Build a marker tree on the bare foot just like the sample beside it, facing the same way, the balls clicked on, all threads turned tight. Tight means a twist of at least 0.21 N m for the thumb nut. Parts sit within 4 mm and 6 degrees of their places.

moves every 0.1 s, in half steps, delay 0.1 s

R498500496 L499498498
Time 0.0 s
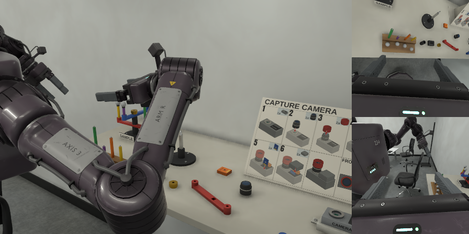C519 R460555466417516553553493585110e484569359 L393583553559579516567463436110e289563528

B503499499
B512496498
B524492497
B535489495
B543487493
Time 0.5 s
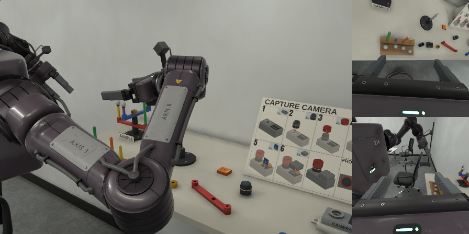C519 R468555468417517554553493584110e492569362 L402582557560579515566462436110e300562533

B547485493
L502500499 B546485493
B543486494
B536489494
B527491496
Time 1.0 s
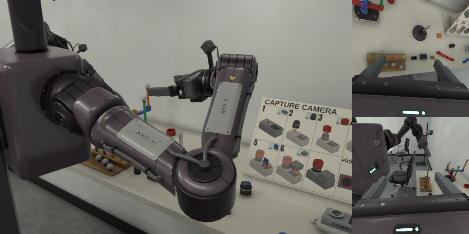C519 R494555477419516556556493583110e513569369 L431583567559579513565463434110e325563545

B516495497
hold
hold
L517506493498508501460e513472525 B500500500
L549514489498518505460e524444544
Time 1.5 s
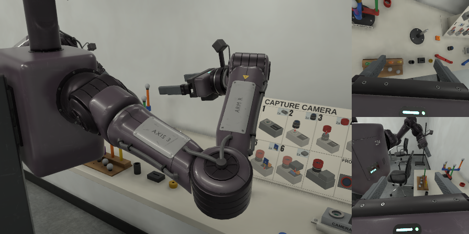C519 R496555477419516556556493583110e517569370 L435583567560579512563462432110e331561548

L582526483498528508460
L597530472498534508500
L591530466499536507460
L581532460500538504460
L573532455504538503466
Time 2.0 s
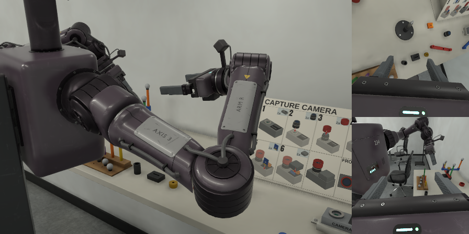C519 R498555478419516556556493583110e517569370 L460592560554584492541465416070e350548567

L568532454504538500500
L563536449504538498500
L558540448505536497500
L552540444506536494500
L549540439506538494500e568496520
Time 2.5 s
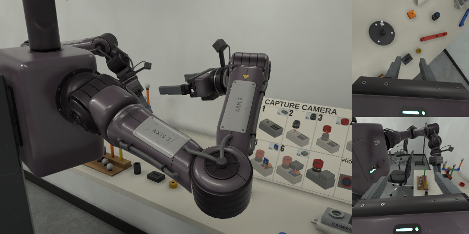C519 R498555478419516556556493583110e517569370 L478603545549584477508469405042e371546576

L550542436506538494500
L551544435507536492500
L552548433507536492500
L554548432507536492500
L556550428508536489500
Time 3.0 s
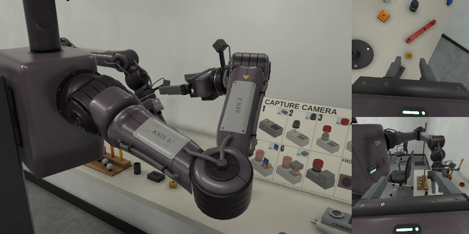C519 R498555478419516556556493583110e517570370 L493616527543583465472476407042e394548579

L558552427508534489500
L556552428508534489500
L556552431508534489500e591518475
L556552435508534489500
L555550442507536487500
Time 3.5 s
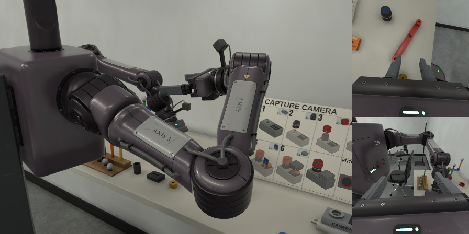C519 R498555478419516556556493583110e517569370 L509631507539582457441487421042e420554573

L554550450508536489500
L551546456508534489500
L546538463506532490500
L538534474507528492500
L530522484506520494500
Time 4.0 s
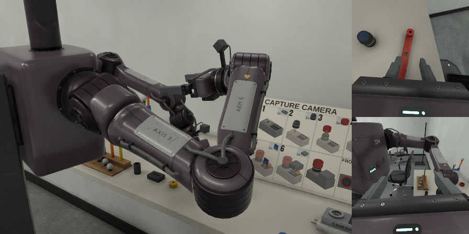C519 R498555477419516556556493583110e517569370 L524643495531582451418498444042e439559561

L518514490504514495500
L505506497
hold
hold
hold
